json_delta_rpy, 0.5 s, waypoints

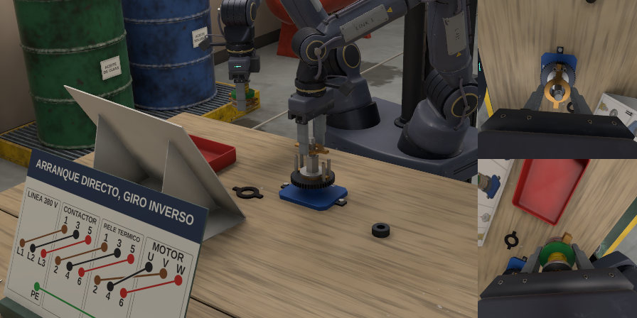R 457 -122 163, 0 0 -100, -70 -71 0, 57. L 465 136 127, 0 0 -100, 97 22 0, 53. Base. Camera 1456 1233 759, -53 -74 -41, -79 60 -6

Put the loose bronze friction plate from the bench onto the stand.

{"right": {"position": {"x": -0.4, "y": 0.1, "z": 2.1}, "grip": 0.41}, "left": {"position": {"x": 0.2, "y": 0.1, "z": -4.2}, "rotation": {"roll": 0.0, "pitch": 0.1, "yaw": 0.0}, "grip": 0.40}, "base": {"forward": 0.0, "left": -0.1, "turn_left": 0.0}}
